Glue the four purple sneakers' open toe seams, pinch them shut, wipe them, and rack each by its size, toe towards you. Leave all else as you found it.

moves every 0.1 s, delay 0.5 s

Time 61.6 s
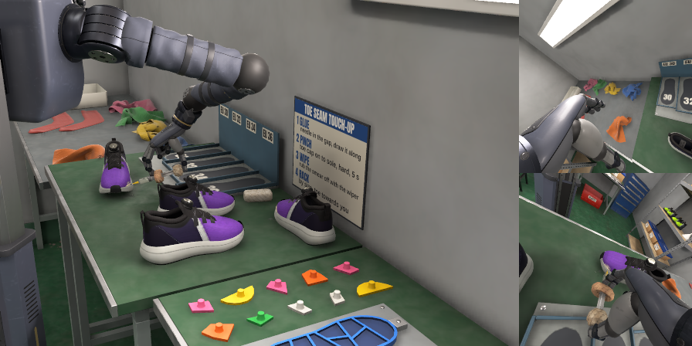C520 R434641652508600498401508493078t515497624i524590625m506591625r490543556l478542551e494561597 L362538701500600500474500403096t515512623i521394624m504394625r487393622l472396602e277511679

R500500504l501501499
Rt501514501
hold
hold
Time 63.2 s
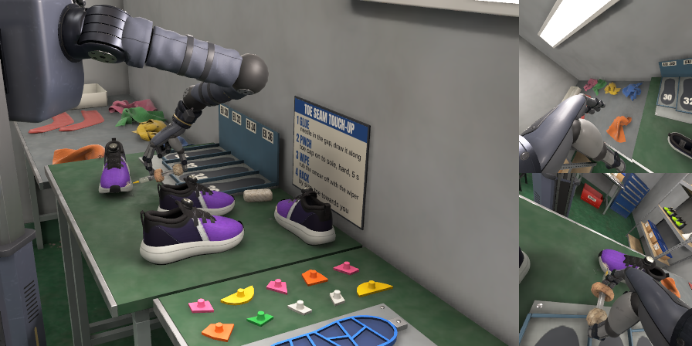C520 R434641653508600498401508493078t516497624i524590625m506591625r490543557l478541552e494562599 L362538701500600500474500403096t515512623i521394624m504394625r487393622l472396602e277511679

hold
Rt500512501i500495501m500495500
Rt500510501m500496500
R501499500t500508501i500496500m500497500
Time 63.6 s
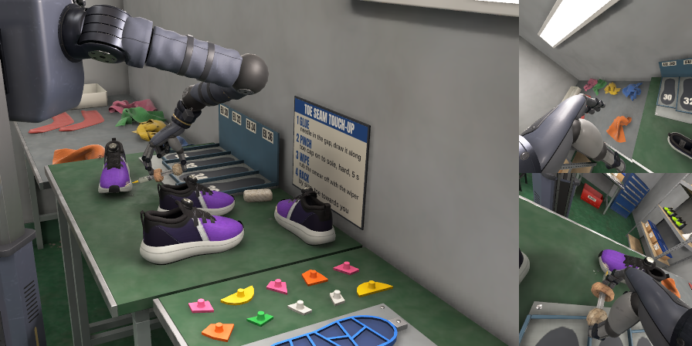C520 R433641653508600498401508493078t515498624i524590625m506591625r490543556l478542551e494562598 L362538701500600500474500403096t515512623i521394624m504394625r487393622l472396602e277511679

R504499500t500507501i500497500r500499501l501499501
R509497501r500499502l501499502
R512495501t500506501
R509496501m500497500r500499502l501499502
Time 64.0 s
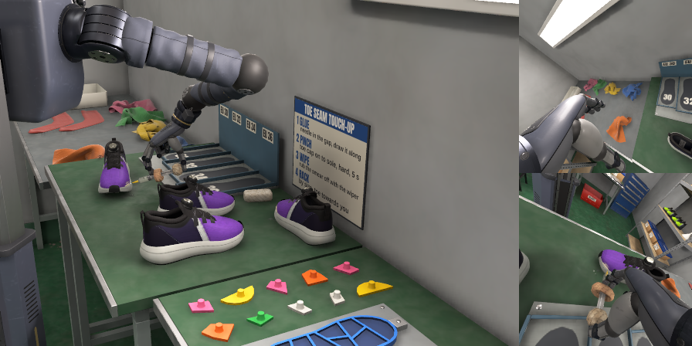C520 R433641653508600498401508493078t515498624i524590625m506591625r490543556l478542551e494562599 L362538701500600500474500403096t515512623i521394624m504394625r487393622l472396602e277511679

Rr500499502
R500500500i500498500m500498500l500500502
Rl500500501
Rt501505500r500500501l500500501
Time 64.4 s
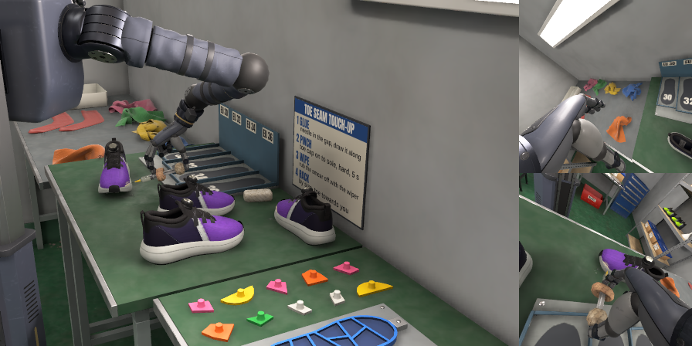C520 R436640654508600498401508493078t515497624i524590625m506591625r490542557l478541552e494561598 L362538701500600500474500403096t515512623i521394624m504394625r487393622l472396602e277511679

R501496500
R503492500500498500500r500500501
R507489501500495500500t500505501
R511489502500491500500
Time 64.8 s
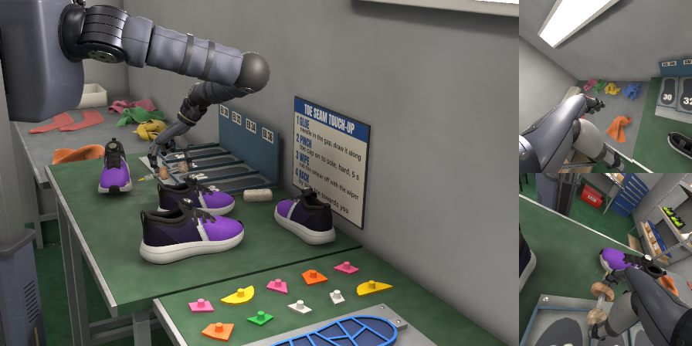C520 R437639654508600498401508493079t515497624i524590625m506591625r490541560l478540554e495561597 L362538701500600500475500403096t515512623i521394624m504394625r487393622l472396602e277511679

R515489504500486500500
R519489505500481500500
R521492506499477500500
R523495506500474500500e496497517
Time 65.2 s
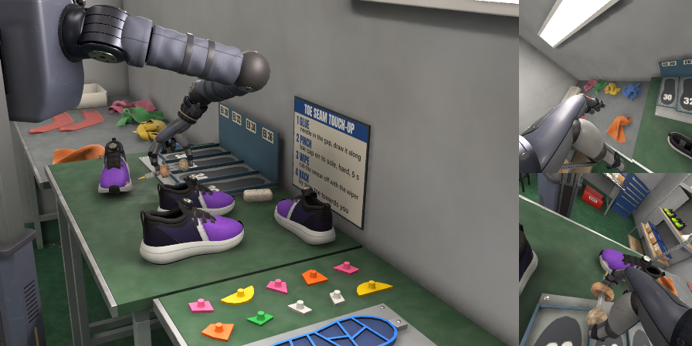C520 R438637654508600498401508491079t516497624i524591625m506591625r490541561l478540555e495560597 L362538701500600500474500403096t515512623i521394624m504394625r487393622l472396602e277511679

R523497506500472500500e495496519
R523497506500472500500
R523497506500472500500
R524497506500472500500
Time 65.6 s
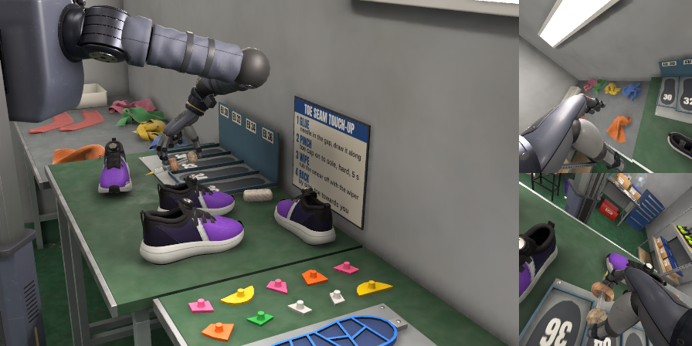C520 R445632655508600500406508468079t516497624i524591625m506591625r490541561l478540555e495558599 L362538701500600500475500403096t515512623i521394624m504394625r487393622l472396602e277511679

R524497507500472500500
R523496506500472500500
R523497506499473500500
R522498506500474500500
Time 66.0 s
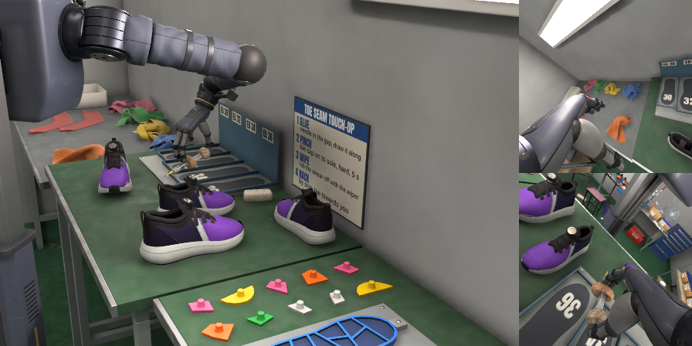C520 R455631658506600504426507433079t516497624i524591625m506591625r490541561l478540555e493557606 L362538701500600500475500403096t515512623i521394624m504394625r487393622l472396602e277511680

R519501504500477500500
R516505502500481500500e499496504
R512511500500486499500
R507515498500491499500
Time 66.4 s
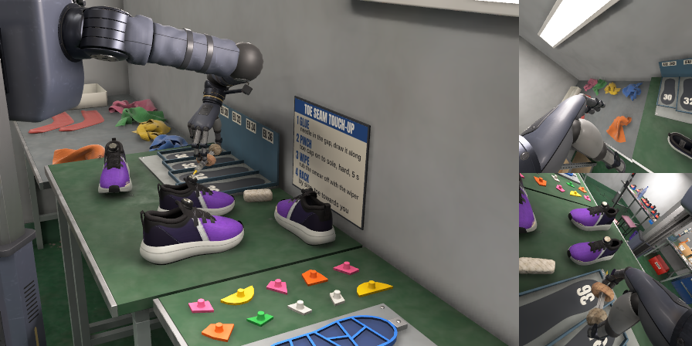C520 R466629661504600506460507409079t516497624i524591625m506591625r490541561l478540555e491557611 L362538701500600500475500403096t515512623i521394624m504394625r487393622l472396602e277511680

R503517496500496500500
R501517495
R500513496
R499508497
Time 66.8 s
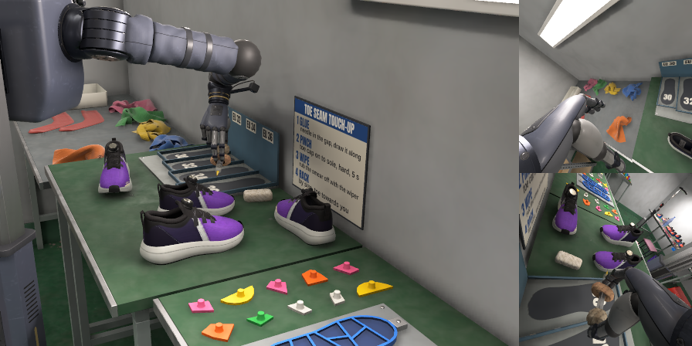C520 R473631663501600506490506401079t516497624i524591625m506591625r490541561l478540555e490556614 L362538701500600500475500403096t515512623i521394624m504394625r487393622l472396602e277511679

R499504499
hold
R500500500
hold
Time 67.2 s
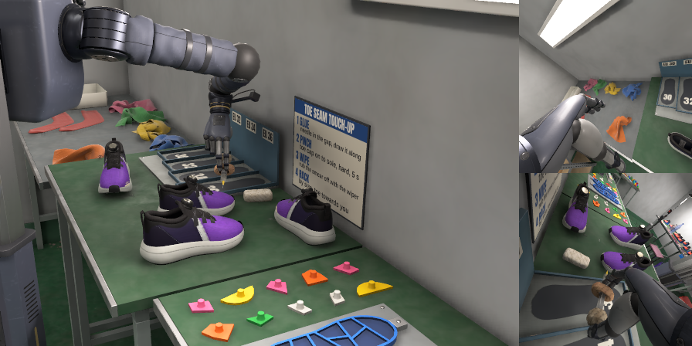C520 R475638661501600506496506400079t516497624i524591625m506591625r490541561l478540555e489558615 L362538701500600500475500403096t515512623i521394624m504394625r487393622l472396602e277511680

Rt499505500l501500501
hold
R500500498t499507501i499496500m500497500l501500500
R501501494m500496500r500500499l500500499
